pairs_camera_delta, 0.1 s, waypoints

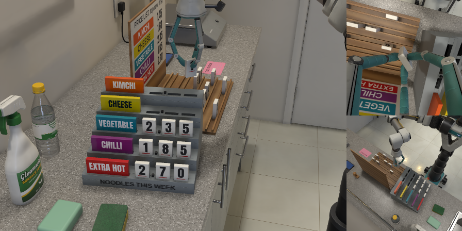R 50 -156 1313, 0 87 49, -53 42 -74, 17, tips 0 -16 199, 12 6 199, -13 7 199. Base. Camera 728, 0 -87 -49

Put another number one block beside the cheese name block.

position x=-70 y=+32 z=-97 rotation rx=-0.6 ry=+22.9 rz=+13.1 grip=-15 thumb thumb_x=+0 thumb_y=+2 thumb_z=-1 index index_x=-7 index_y=-4 index_z=-2 middle middle_x=+4 middle_y=+0 middle_z=-1 | base forward=+0 left=+0 turn_left=+0.0
